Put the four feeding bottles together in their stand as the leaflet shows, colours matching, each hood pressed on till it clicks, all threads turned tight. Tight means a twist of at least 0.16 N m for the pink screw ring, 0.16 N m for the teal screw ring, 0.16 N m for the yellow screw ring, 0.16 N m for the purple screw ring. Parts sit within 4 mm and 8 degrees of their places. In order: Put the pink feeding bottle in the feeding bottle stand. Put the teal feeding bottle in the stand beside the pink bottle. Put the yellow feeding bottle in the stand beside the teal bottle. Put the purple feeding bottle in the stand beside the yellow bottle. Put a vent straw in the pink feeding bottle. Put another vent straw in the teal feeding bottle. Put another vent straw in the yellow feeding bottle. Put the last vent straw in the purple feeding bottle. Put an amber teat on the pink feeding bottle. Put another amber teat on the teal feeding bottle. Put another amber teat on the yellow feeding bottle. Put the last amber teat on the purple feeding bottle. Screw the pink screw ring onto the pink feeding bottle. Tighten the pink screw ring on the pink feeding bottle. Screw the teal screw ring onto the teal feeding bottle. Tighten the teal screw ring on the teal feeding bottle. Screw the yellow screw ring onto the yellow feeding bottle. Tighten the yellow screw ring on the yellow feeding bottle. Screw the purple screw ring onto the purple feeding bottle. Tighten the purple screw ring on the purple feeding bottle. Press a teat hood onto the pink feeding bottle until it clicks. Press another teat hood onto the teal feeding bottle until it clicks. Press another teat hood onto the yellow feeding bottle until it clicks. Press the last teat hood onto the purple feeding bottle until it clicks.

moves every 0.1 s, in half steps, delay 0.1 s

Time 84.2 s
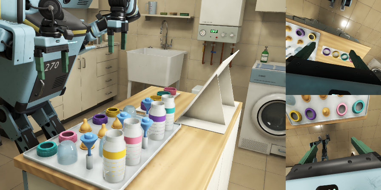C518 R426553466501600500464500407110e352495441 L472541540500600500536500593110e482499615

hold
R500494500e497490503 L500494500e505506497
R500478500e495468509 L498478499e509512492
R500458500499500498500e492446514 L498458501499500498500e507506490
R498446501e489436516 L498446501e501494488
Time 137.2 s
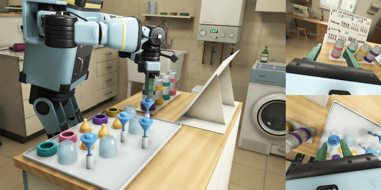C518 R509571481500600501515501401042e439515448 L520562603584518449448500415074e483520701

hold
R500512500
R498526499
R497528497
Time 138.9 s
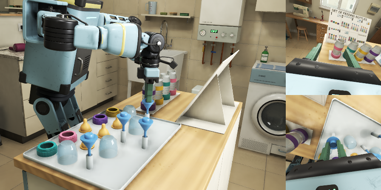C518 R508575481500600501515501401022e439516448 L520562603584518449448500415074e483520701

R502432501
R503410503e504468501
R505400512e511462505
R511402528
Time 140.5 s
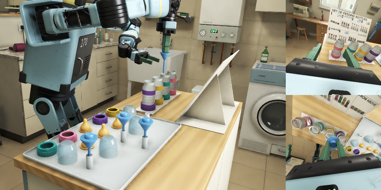C518 R527537538499600500515500401022e477499483 L520562603584518449448500415074e483520701

R531500601e539488587
R533500599e536492592
R533504599e530498596
R531498599e523494600
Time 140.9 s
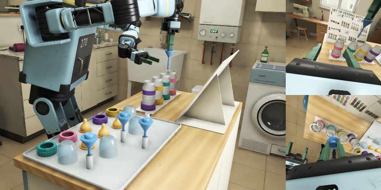C518 R534537560499600500515500401022e485497504 L520562603584518449448500415074e483520701

R528506589e516500596
R525512578e510504588
R518512553
R511514528
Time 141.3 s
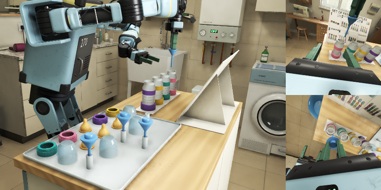C518 R540539577499600500515500401022e487498522 L520562603584518449448500415074e483520701

R505508510
hold
R500500500
hold
hold
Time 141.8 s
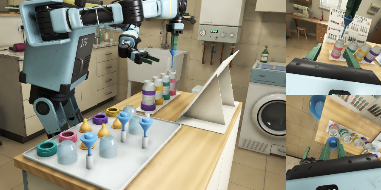C518 R540540579500600500515500401022e487498524 L520562603584518449448500415074e483520701

R498518499
R496536499
R496560499
R498572499
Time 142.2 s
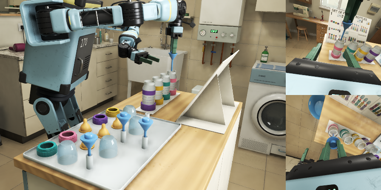C518 R540547578500600500515500401022e488502522 L520562603584518449448500415074e483520701

R498576499
R500566500
R500552500e501520496
R498538501
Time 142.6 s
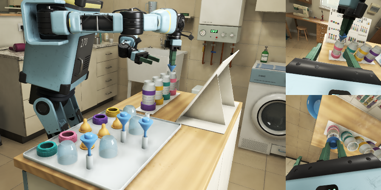C518 R540562578500600500515500401022e489510521 L520562603584518449448500415074e483520701

R498526499
R500520500
R500510500
R499504502
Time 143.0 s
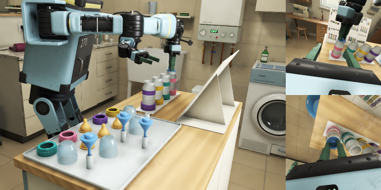C518 R540566578500600500515500401022e489512521 L520562603584518449448500415074e483520701

hold
hold
R500502500500500500516
hold
R500500500
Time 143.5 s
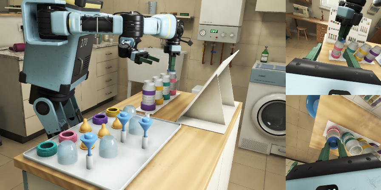C518 R540566578500600500515500401038e489512521 L520562603584518449448500415074e483520701

hold
R500498500
R501484498
R498470493
R488466469
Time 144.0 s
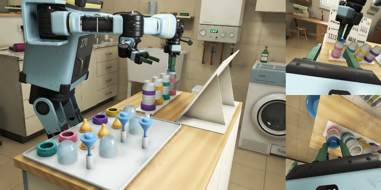C518 R540563578500600500515500401038e489510520 L520562603584518449448500415074e483520701

R480470442
R472478417
R467488407500500500504e478490398
R464496402e470494397
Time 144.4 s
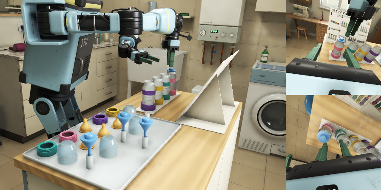C518 R534558562500600500515500401042e486508501 L520562603584518449448500415074e483520701

R462502401e464500402
R462506401e459504407
R463508399e453506411
R465506400e448504414
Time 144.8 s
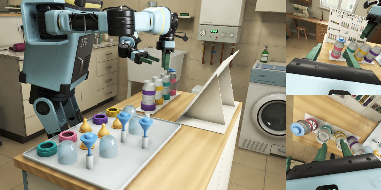C518 R526559543501600500515500401042e476509480 L520562603584518449448500415074e483520701

R464508402e444504421
R462510401e441506424
R462504401e435504429
R462510401e434506435
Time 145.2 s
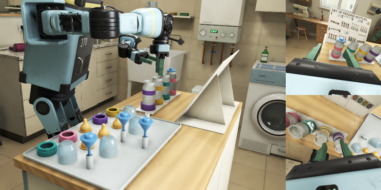C518 R518561521501600500515500401042e463510464 L520562603584518449448500415074e483520701

R464506402
R462508401499500502500
R462506401
R463506399
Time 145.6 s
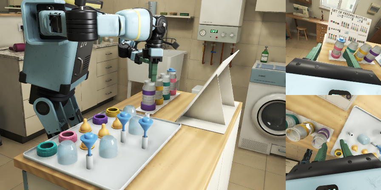C518 R510562500500600500515500401042e447511451 L520562603584518449448500415074e483520701

R464508402
R464508402
R463508399
R463508399
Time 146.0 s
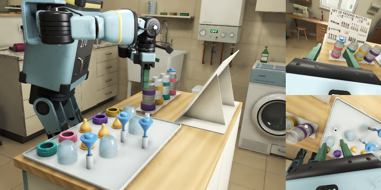C518 R501564476500600501515501401042e431513444 L520562603584518449448500415074e483520701

R462508401
R462510401499500502500
R464512404
R466514411
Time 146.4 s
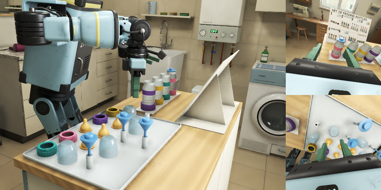C518 R494566457500600501515501401042e417513441 L520562603584518449448500415074e483520701

R471516421
R480518446
R488516471
R495510488
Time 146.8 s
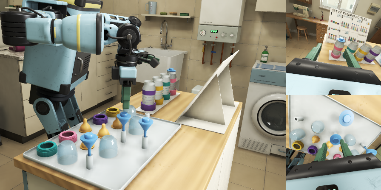C518 R489570443500600501515501401042e411514440 L520562603584518449448500415074e483520701

hold
hold
hold
hold
R501512502
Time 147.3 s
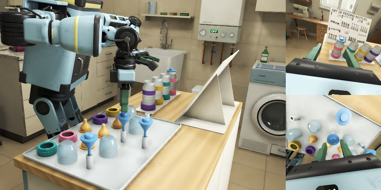C518 R488571442500600501515501401042e411514440 L520562603584518449448500415074e483520701

R501526502
R502528501
R502522501
R500514500
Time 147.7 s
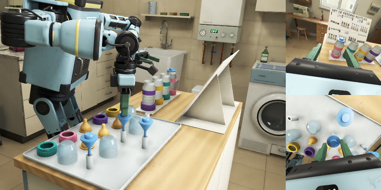C518 R489575442500600501515501401042e412514441 L520562603584518449448500415074e483520701

R500504500
hold
R500500500500500500460
R500500500500500500460
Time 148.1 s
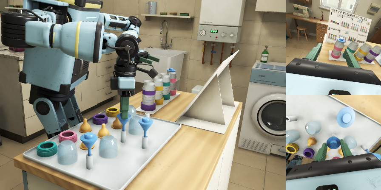C518 R489576442500600501515501401037e412515441 L520562603584518449448500415074e483520701

R500500500500500500463
hold
hold
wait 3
R500480500
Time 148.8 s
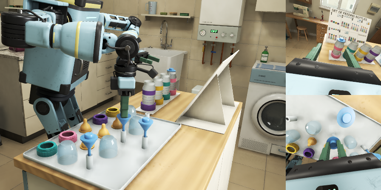C518 R489576442500600501515501401023e412515441 L520562603584518449448500415074e483520701

R502456501
R501426502
R504404507
R512398524e516476501
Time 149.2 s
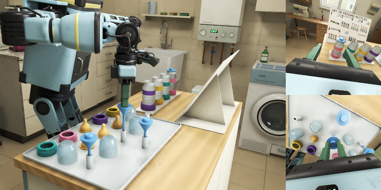C518 R489562443500600500515500401023e412513441 L520562603584518449448500415074e483520701

R518408545e528478504
R526420568e542480506
R530442588
R536460598
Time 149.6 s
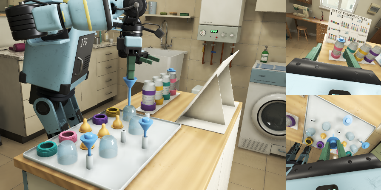C518 R494545456500600500515500401023e421508442 L520562603584518449448500415074e483520701

R537472601
R537482602
R538488605
R538490605e567486528
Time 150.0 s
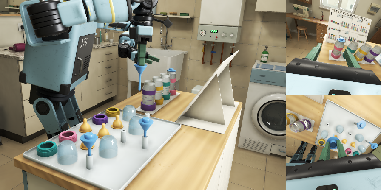C518 R502540479499600500515500401023e435506446 L520562603584518449448500415074e483520701

R536492604e569482535
R536490604501500498500e570482539
R538492605e572484546
R538492605e574486553
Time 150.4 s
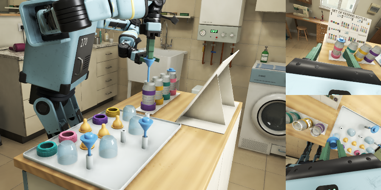C518 R510538501500600500515500401023e451502455 L520562603584518449448500415074e483520701

R538488605e572484559
R537492602e569486564
R536492604e565486569
R536490604
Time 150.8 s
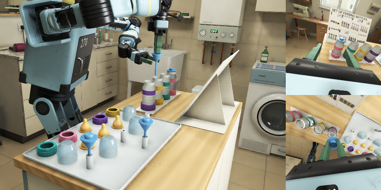C518 R518536524500600500515500401023e467498469 L520562603584517449448500415074e483520701

R536496604
R536496604
R537502602
R533510595e537494582
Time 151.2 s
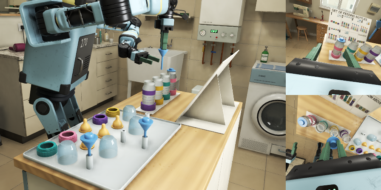C518 R526535546499600500515500401023e479497488 L520562603584518449448500415074e483520701

R528518583
R520522554
R509526526
R502514507
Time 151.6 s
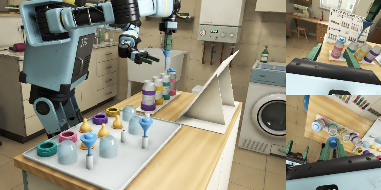C518 R530540559499600500515500401023e484498499 L520562603584518449448500415074e483520701

R500504500
hold
hold
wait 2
R498516499
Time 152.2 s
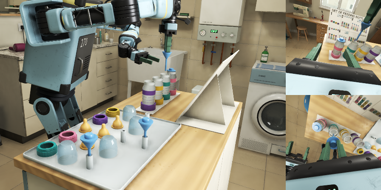C518 R530540559500600500515500401023e484498499 L520562603584518449448500415074e483520701

R496536499
R496560499
R498572499
R498576499
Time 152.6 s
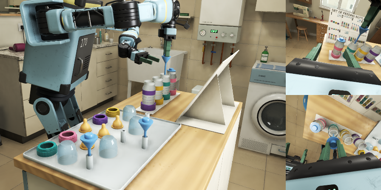C518 R530550559500600500515500401023e484505498 L520562603584518449448500415074e483520701

R498568499e500528494
R500552500
R500536500
R499526502
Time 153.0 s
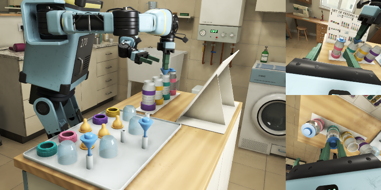C518 R530563559500600500515500401023e484510497 L520562603584518449448500415074e483520701

R499522502
R500512500
hold
hold
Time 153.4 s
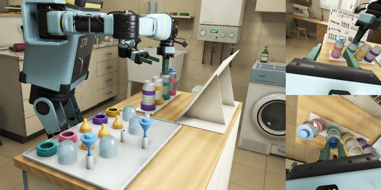C518 R530566559500600500515500401023e484512497 L520562603584518449448500415074e483520701

R500500500500500500515
hold
R500500500
hold
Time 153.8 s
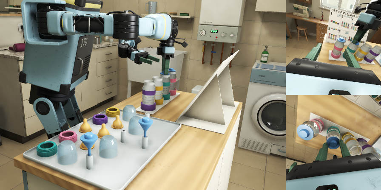C518 R530566559500600500515500401038e484512497 L520562603584518449448500415074e483520701

R500498500
R501484498
R498470491
R494466465
R488472436500500500505
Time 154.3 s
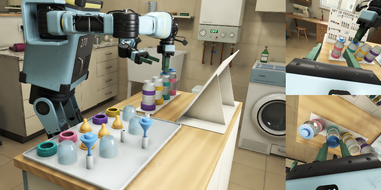C518 R529562557500600500515500401038e483509494 L520562603584518449448500415074e483520701

R485484410e466488425
R482494397
R480502392
R479506394
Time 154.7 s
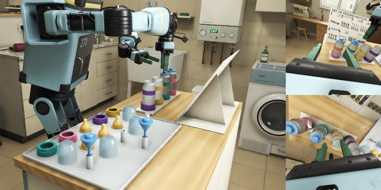C518 R526559538500600500515500401043e474509477 L520562603584518449448500415074e483520701

R481510394
R482512392e443502433
R479512394
R480510392
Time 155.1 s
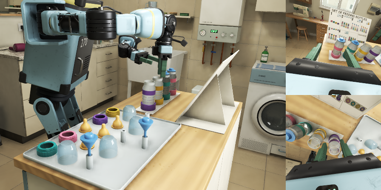C518 R521562514500600501515501401043e461510462 L520562603584518449448500415074e483520701

R480510392
R479512394
R480514392
R482512392e445500467
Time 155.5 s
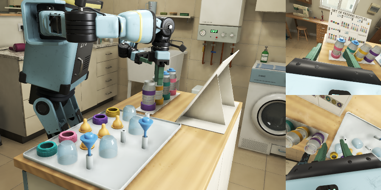C518 R517564491500600501515501401043e448512452 L520562603584518449448500415074e483520701

R482512392e448498472
R481512394e452500478
R479512394498500501500
R479512394
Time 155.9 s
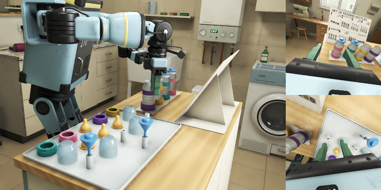C518 R513566468500600501515501401043e437512447 L520562603584517449448500415074e483520701

R479514394
R479510394
R481510401
R484510414
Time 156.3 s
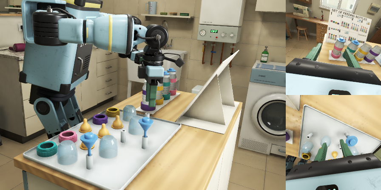C518 R508569445500600500515500401043e431513444 L520562603584518449448500415074e483520700

R489506438
R493504460
R497502482
hold
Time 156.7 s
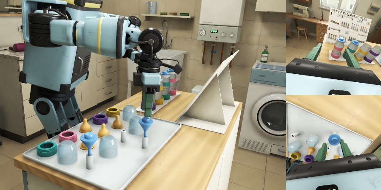C518 R506571433500600500515500401043e430514444 L520562603584518449448500415074e483520700

hold
hold
hold
R502512501
R502524501
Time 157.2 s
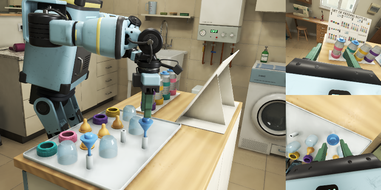C518 R506571433500600500515500401043e430514444 L520562603584518449448500415074e483520700

R502528501
R502522501
R499512502
R499504502
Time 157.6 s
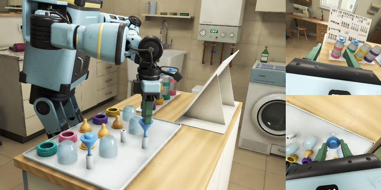C518 R506576433500600500515500401043e430516444 L520562603584518449448500415074e483520700

R500500500
hold
R500500500500500500460
R500500500500500500460
R500500500500500500460
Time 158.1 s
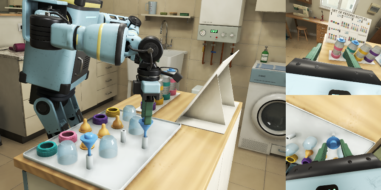C518 R506576433500600500515500401033e430516444 L520562603584518449448500415074e483520700

hold
hold
hold
R500482500e501488498
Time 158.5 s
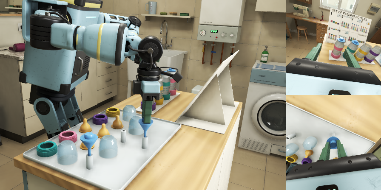C518 R506576433500600500515500401023e430516444 L520562603584518449448500415074e483520700

R500462500
R500438500
R503424505
R505430526
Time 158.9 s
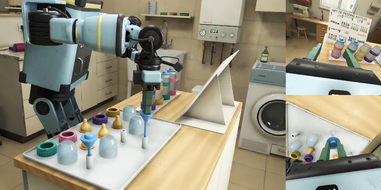C518 R506564433501600500515500401023e430512444 L520562603584517449448500415074e483520701

R510442553
R511452576
R513460591
R512468600e522484509
